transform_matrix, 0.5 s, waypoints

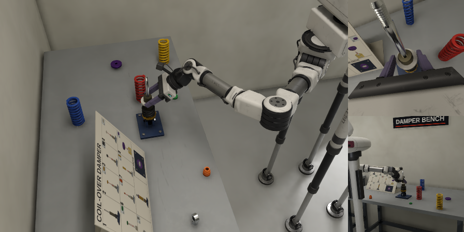R 847 -145 940, 76 -18 -62, -23 -97 0, 55. Base. Camera 1057 861 1937, -20 -65 -73, -95 30 0
matrix: 0.607 -0.231 0.760 0.847 -0.143 -0.973 -0.182 -0.145 0.782 0.002 -0.624 0.940; gripper: 0.055
base: 0.000 0.000 0.000

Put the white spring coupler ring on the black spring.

matrix: 0.608 -0.231 0.760 0.848 -0.142 -0.973 -0.182 -0.145 0.781 0.002 -0.624 0.910; gripper: 0.044
